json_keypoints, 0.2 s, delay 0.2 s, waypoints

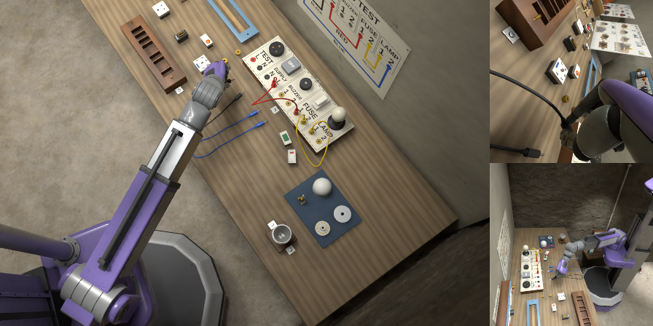R 595 484 80, 46 0 -89, -2 100 -1, 0, tips 15 39 121, 16 62 122, 7 33 74, -8 29 67, -17 30 60. Base. Camera 478 -188 1391, 6 29 -96, 93 -37 -6
{"arm": {"points": [540.1, 483.5, 186.9, 595.7, 473.9, 80.6, 595.2, 493.9, 80.4], "thumb": [14.6, 38.8, 121.0], "index": [15.7, 62.4, 122.1], "middle": [7.0, 33.1, 73.7], "ring": [-8.0, 28.7, 67.4], "little": [-17.2, 30.5, 59.6]}, "base": [0.0, 0.0, 0.000]}

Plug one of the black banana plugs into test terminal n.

{"arm": {"points": [572.4, 489.3, 220.0, 595.0, 469.2, 103.4, 602.1, 488.7, 103.3], "thumb": [15.1, 43.6, 119.4], "index": [16.0, 58.4, 121.2], "middle": [7.0, 33.0, 73.5], "ring": [-8.1, 28.8, 65.9], "little": [-16.7, 30.5, 60.2]}, "base": [-0.3, 0.0, 0.000]}
